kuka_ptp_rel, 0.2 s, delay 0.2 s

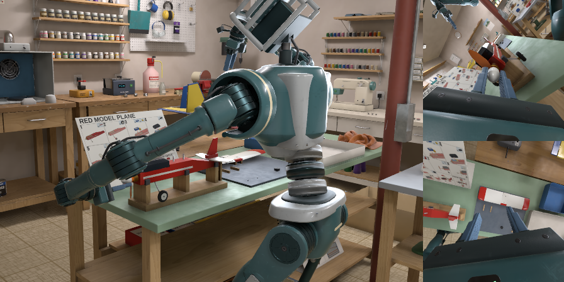R joints 121 61 -82 84 -91 110 5, 484 -413 460, 34 -8 -94, 25 -95 17, 56. L joints 54 44 -80 51 -11 92 -2, 473 209 108, -16 -99 0, -43 7 -90, 25. Torso joints 392. Base. Camera -538 1203 517, 55 -81 -19, -82 -57 2

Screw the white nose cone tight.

L: PTP_REL {A1 -2.16, A2 -0.69, A3 5.46, A4 -0.14, A5 -4.07, A6 0.86, A7 -23.75}
L: GRIP(21.9)
